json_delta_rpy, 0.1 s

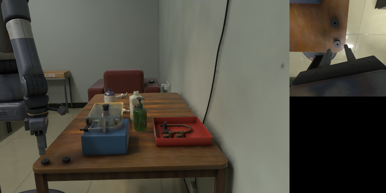R 306 -298 62, 0 0 -100, 30 -96 0, 42. Base. Camera 650 -1049 414, 2 97 -23, 100 -3 -2

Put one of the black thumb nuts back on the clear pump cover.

{"arm": {"position": {"x": 0.7, "y": 0.7, "z": -9.3}}}
